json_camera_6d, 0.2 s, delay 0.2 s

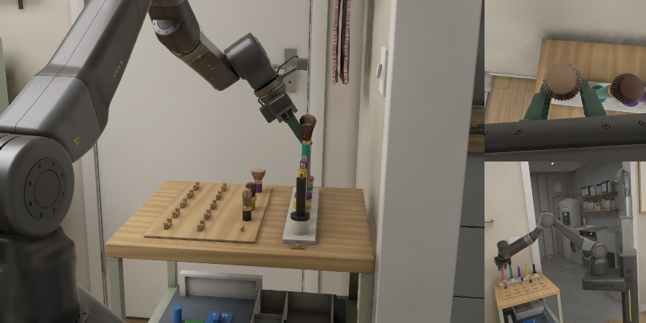R 138 -49 1302, 56 80 23, 3 25 -97, 38. Base. Camera 416, 0 -97 -25
{"arm": {"position": [0.138, -0.049, 1.302], "rotation": [0.826, -0.550, -0.121, 0.028, 0.255, -0.967], "gripper": 0.038}, "base": [0.000, 0.000, 0.000]}

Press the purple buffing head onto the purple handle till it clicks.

{"arm": {"position": [0.106, -0.061, 1.298], "rotation": [0.819, -0.567, -0.093, 0.062, 0.249, -0.966], "gripper": 0.038}, "base": [0.000, 0.000, 0.000]}
